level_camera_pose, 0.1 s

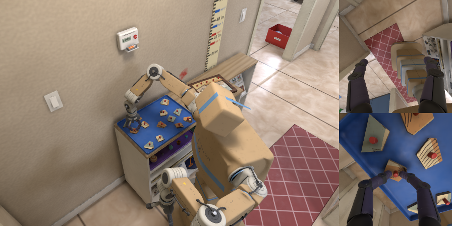R -224 1257 1115, 0 100 1, 99 0 17, 16, tips 0 -16 146, 0 16 146. L 0 1105 468, -1 100 0, -31 0 95, 126, tips 0 75 146, 0 -74 147. Base. Camera 1286, 1 70 71, 100 -1 0
R444814529500600501599500517016t500500500i500500500 L500776367499600500469500595126t500500500i500500500 B500500500

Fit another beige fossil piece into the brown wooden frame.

R444814529500600501599500517008t500504500i500496500
